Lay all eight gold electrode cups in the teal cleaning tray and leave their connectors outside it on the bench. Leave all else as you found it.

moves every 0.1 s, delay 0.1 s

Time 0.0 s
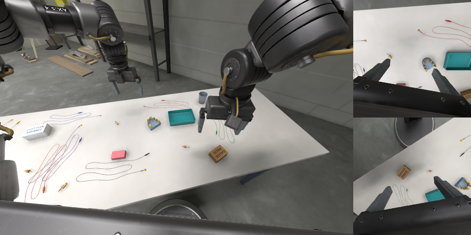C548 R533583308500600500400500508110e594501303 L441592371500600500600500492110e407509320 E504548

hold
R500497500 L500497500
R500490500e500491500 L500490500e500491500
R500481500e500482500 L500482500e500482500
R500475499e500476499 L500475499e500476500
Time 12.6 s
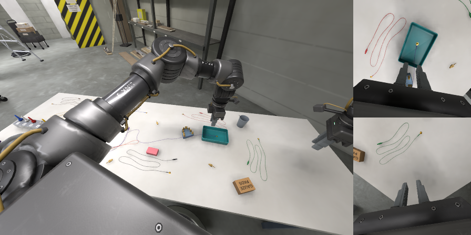C546 R639607312500600500565500576022e634522252 L546622358500600501493501400022e491536343 E526546

L437494521499502500500e441489522
L438498521499502500500e442494518
L438500520499503501500e443496514
L437501520500503501500e444496510
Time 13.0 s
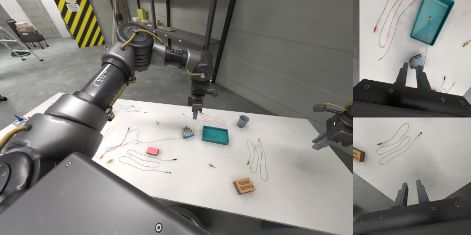C546 R639607311500600500565500576022e635522252 L521620367501600501490501401022e468530352 E526546

L438500520500502500500e445496506
L438500521500502500500
L438500521500502500500
L438500521500502500500
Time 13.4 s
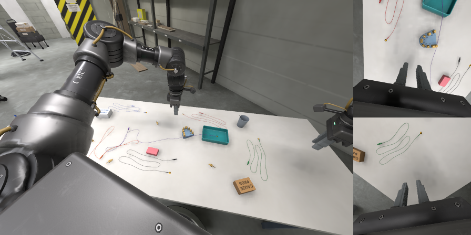C546 R639607311500600500565500576022e635522252 L496620376501600501486501401022e444529355 E526546

L437500520500502500500
L438500520500502501500e456498492
L440500520500502501500
L444500519
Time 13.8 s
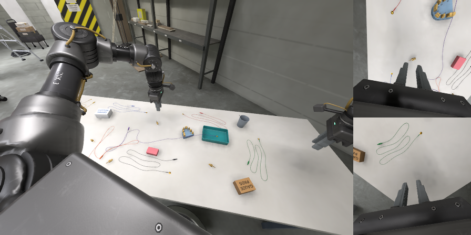C546 R639607311500600500565500576022e635522252 L470620384501600500483500401022e424529353 E526546

L453500515500501500500
L465500511
L481500506
hold
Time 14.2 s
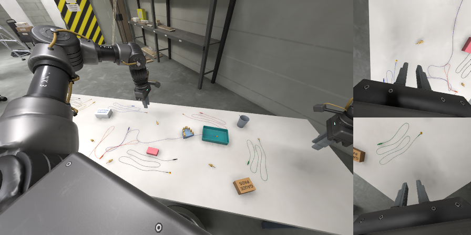C546 R639607311500600500565500576022e635522252 L453620390501600500482500402022e411530350 E526546

hold
hold
hold
B504500498
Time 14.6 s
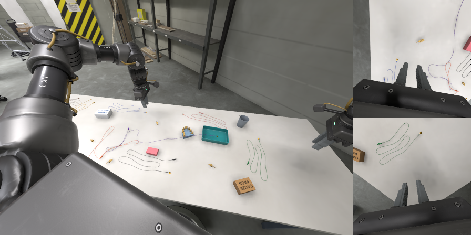C546 R639607311500600500565500576022e634522252 L452620390501600500482500402022e410530350 E526546

B515500492
B526500486
L503502504 B527500485
B518500490
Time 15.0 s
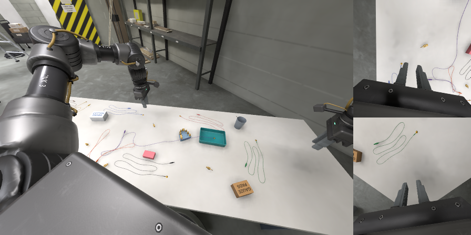C546 R639606312500600500565499576022e634522252 L452620391501600501482501402022e409531349 E526546

hold
hold
hold
hold
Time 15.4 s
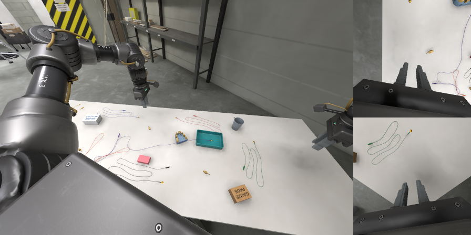C546 R639607311500600500565500576022e635521251 L452620390501600500482500402022e410530349 E526546

hold
hold
hold
hold
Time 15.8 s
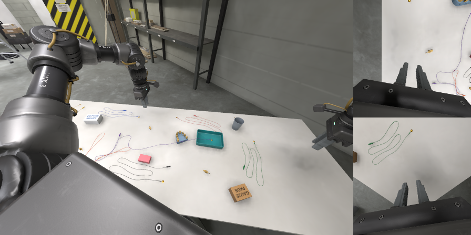C546 R639607311500600500565500576022e634522251 L452620390500600500482500402022e410530349 E526546

hold
hold
R494508508500504500500
R486516516500509500500
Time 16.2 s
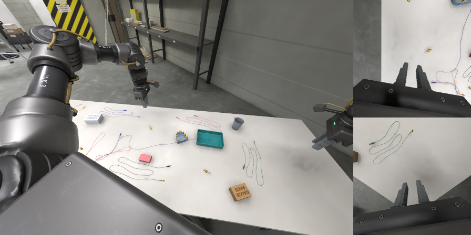C546 R639607312500600500565500576022e635522252 L452620391501600500482501402022e411531350 E526546

R478522522500520500500
R473524526500530500500
R471527528500536500500
R472528528500538500500
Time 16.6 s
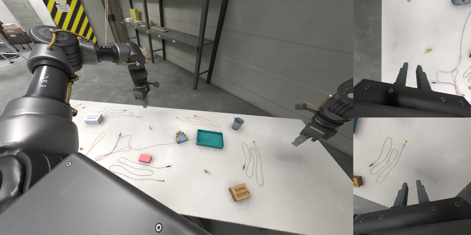C546 R630616321500600500586500551022e631528261 L452620391501600500482500402022e411530350 E526546

R472529528500538500500
R473529527501538500500
R473529526501537500500
R475530523500534500500e475521525
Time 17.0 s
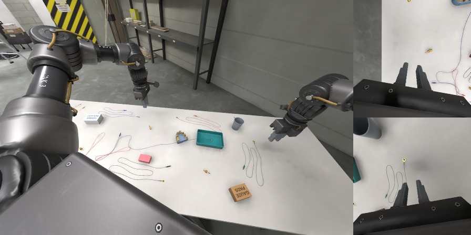C546 R618628332500600500600500499022e623539273 L452620390501600500482500402022e410530350 E526546

R482529517500524500500e478517520
R490525510500514499500
R497515504
R499506501501501500500
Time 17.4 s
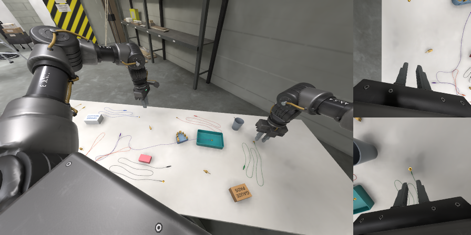C546 R612639339500600499595500469022e615548281 L452620390501600500482500402022e411531350 E526546

hold
hold
R500499500500500500500
R501503501500498500500
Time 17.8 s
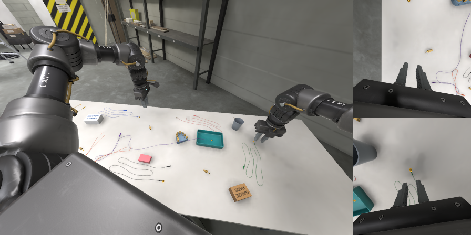C546 R612640339500600500595500469022e615549282 L452620391501600500482500402022e410531350 E526546

R502510503500495500500
R503517504500492500500
R503520505500490500500
R502520504500491500500
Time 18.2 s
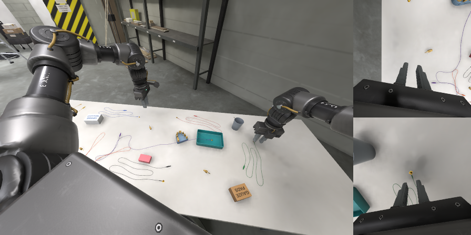C546 R613645340500600500597500476022e613551283 L452620391501600500482500402022e410531350 E526546

R501518503500494500500
R501514501
R500510500
R500506500
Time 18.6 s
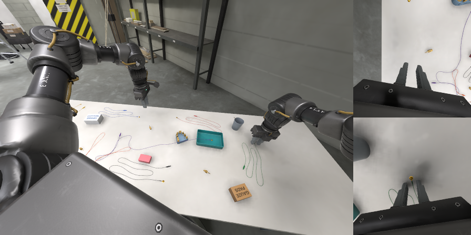C546 R613652341500600499599500484022e610556285 L452620391501600500482500402022e410531350 E526546

hold
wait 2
R500502500500500500478
hold
hold
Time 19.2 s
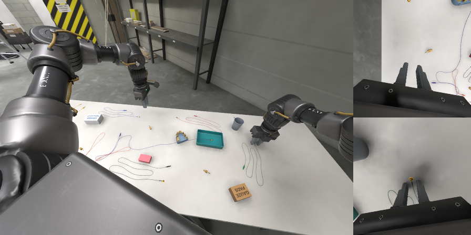C546 R613652342500600500599500484022e610557285 L452620391501600500482500402022e411531350 E526546

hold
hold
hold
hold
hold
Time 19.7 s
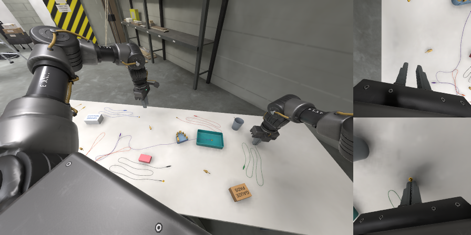C546 R613652342500600500599500484001e610557285 L452620391501600500482500402022e411531350 E526546

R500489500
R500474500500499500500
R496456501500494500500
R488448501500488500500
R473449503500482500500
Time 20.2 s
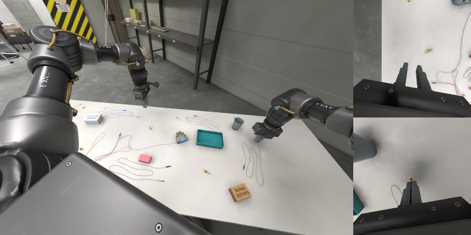C546 R612643341500600500599500487002e612550284 L452620390501600500482500402022e410531350 E526546

R458459505500478500500
R445475507499476500500
R440488508499475500500
R437496509500475500500
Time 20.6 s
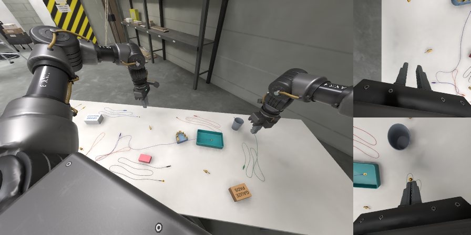C546 R597626344500600500599500516001e607537286 L452620391501600500482500402022e410531350 E526546

R436499509500475501500
R436500509500476501500
R436500509500476501500
R437502508500476500500
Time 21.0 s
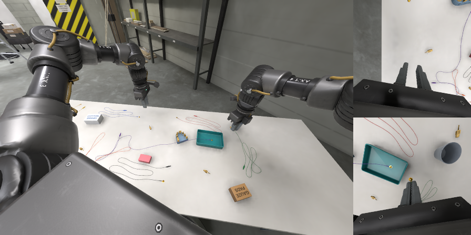C546 R571625348500600500587500549001e591536293 L452620391501600500482500402022e410531350 E526546

R439507508500476500500
R445518507500478500500
R456528506500482500500
R473532503500488501500
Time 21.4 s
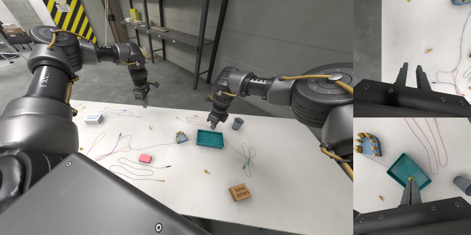C546 R546628351500600500566500575001e572538298 L452620391501600500482500402022e411531350 E526546

R490529502501494501500
R500519500
hold
hold
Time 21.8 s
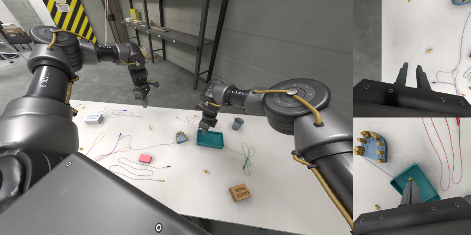C546 R539640352500600500556500583001e564546300 L452620390501600500482500402022e410531350 E526546

hold
hold
hold
R500508500
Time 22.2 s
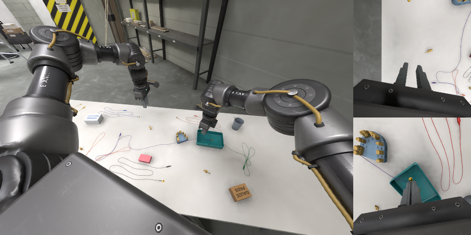C546 R539640352500600500557500582001e565546300 L452620391501600500482500402022e411531350 E526546

R500516500
R499521499e497520500
R500520500500500499500e496520502
R500517500e495515500
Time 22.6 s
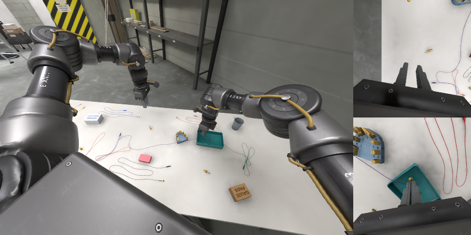C546 R539645352500600500557500582001e564551300 L452621391501600500482500402022e411531350 E526546

R500512499500500500521
R500505500
hold
hold
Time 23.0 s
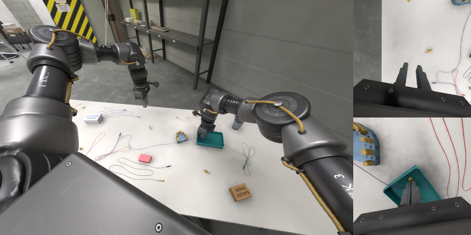C546 R539650352500600500557500582005e563554300 L452620391501600500482500402022e411530350 E526546

hold
hold
hold
hold
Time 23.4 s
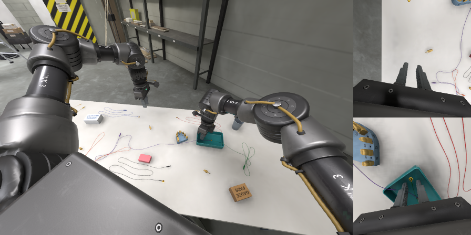C546 R539650352500600500557500582022e563555300 L452620391501600500482500402022e411530350 E526546

hold
R500486500 L489509504
R501471499500501500500 L476520508
R503454498500505500500 L464532511
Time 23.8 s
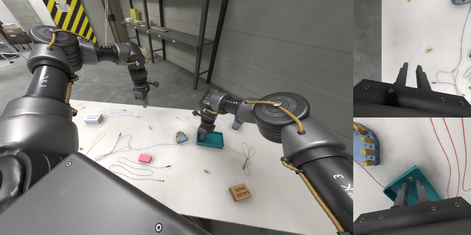C546 R539648352500600500557500582022e563553300 L451621391501600500482500402022e410531350 E526546

R506447495500509500500 L459537513e485529500
R519446487500514500500 L465536511500500501500e488528500
R532453479500517500500 L477530507e491526500
R545468470499519500500e556471482 L491516503
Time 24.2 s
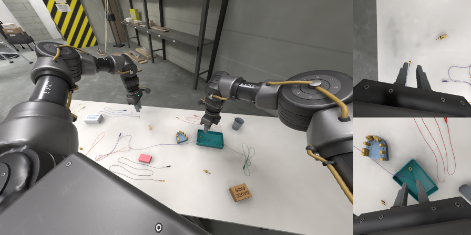C546 R543628350500600501566499575022e572539298 L437635396500600499482500402022e405541349 E526546

R552483465499520500500e560480478
R554494462499520500500e560485474 L501499500
R554498463499520500500e557488471
R554500463499520500500e555492468
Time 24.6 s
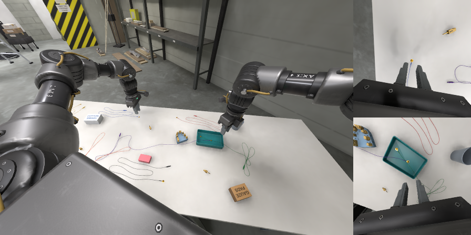C546 R561619337500600501584499555022e595529289 L433639397500600500482500402022e403545350 E526546

R554500463499520500500
R554501463500519500500
R555500462500519500500
R555500462499520500500
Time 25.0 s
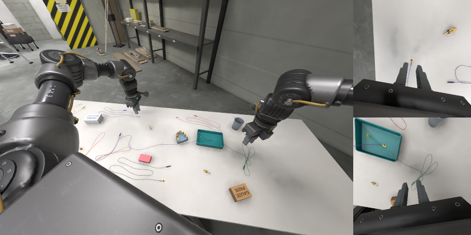C546 R583619321500600501596500529022e617528275 L433640397500600500482500402022e404545350 E526546

R553500463499519500500
R551500465500517500500
R549500466500514500500e530500456
R540500472500509500500
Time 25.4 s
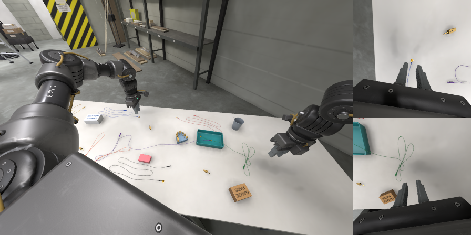C546 R605619306500600500600500503022e635529256 L433640397500600500482500402022e404545350 E526546

R529500479
R516500489
hold
hold
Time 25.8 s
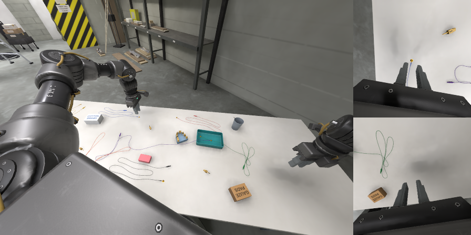C546 R618620297500600501600500495022e641530245 L433640397500600500482500402022e403545350 E526546

hold
hold
L496506500500499500500
L492514500
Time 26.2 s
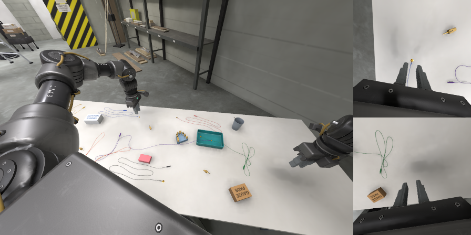C546 R618620297500600500600500495022e642530244 L433640397500600500482500402022e404545350 E526546

L489519501500498500500
L490520501
R500499500 L493519501
L496516500
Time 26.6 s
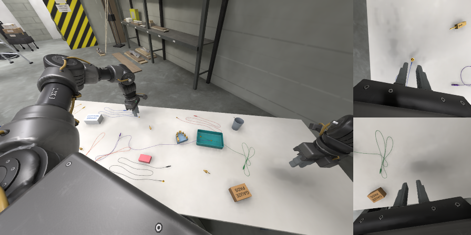C546 R618620297500600500600500495022e642530244 L430646397500600500484500401022e403549350 E526546

L499512500
L500509500
hold
hold
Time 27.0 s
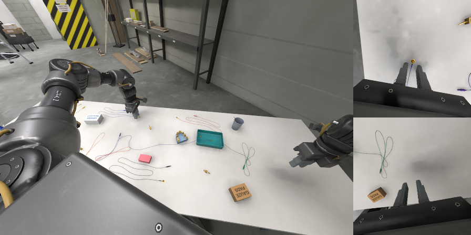C546 R618619297500600500600500495022e641529245 L429652398500600500484500401022e403553350 E526546

L499501500500499500478
hold
L499501500500500500500
hold
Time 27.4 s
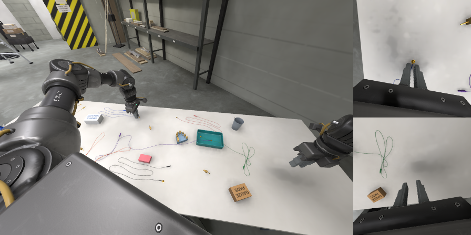C546 R618619297500600501600500495022e641530245 L429652398500600500485500401003e403553350 E526546

hold
L500501500
R500500500
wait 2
L500487500
L501471500
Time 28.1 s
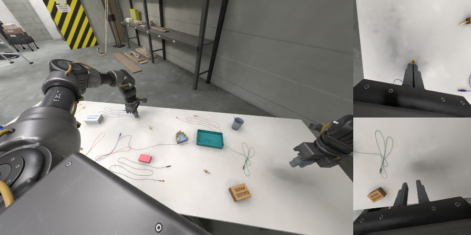C546 R618619297500600500600500495022e641530245 L429652398500600500484500401001e403553350 E526546

L505453500
L511444499500501500500
L527446498500502500500
L543456498500503500500
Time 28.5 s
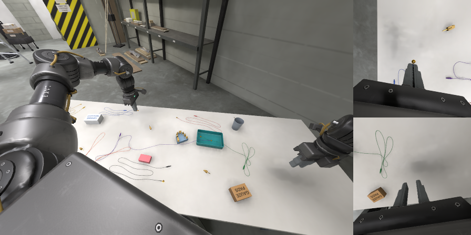C546 R618619297500600500600500495022e642530245 L432633398500600501484501401001e401545349 E526546

L557471498499503500500
L563486498499503500500e544486514
L567495498500504500500e549490514
L567498497500504500500e552495513
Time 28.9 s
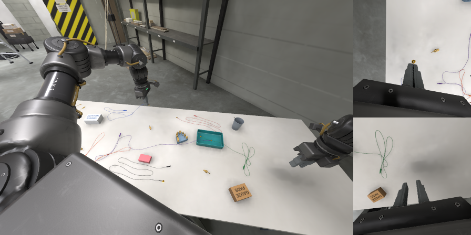C546 R618619297500600500600500495022e641529244 L455622396500600500479500402001e413537352 E526546

L567500496500503500500e554500511
L567500497500503500500e557501508
L568500497500504500500e560503505
L568500497500504500500e561501500
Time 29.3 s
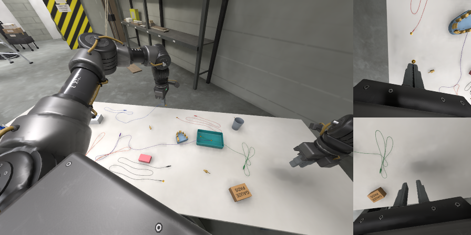C546 R618619297500600500600500495022e642529244 L483622395500600500474500403001e435536356 E526546

L566500493500503499500e561498496
L565500489500503499500e559496491
L563499482500503500500e553500489
L560500474501504500500e548503488
